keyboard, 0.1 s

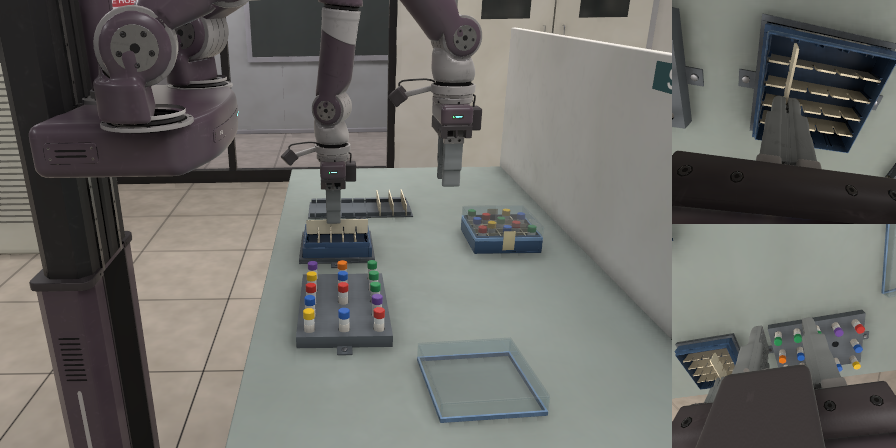R 185 282 968, 0 100 0, 1 0 -100, 36. L -11 421 1152, 0 100 0, -1 0 100, 1. Base. Camera 510, -1 35 93, 100 1 0

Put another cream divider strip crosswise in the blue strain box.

L> f4 x1
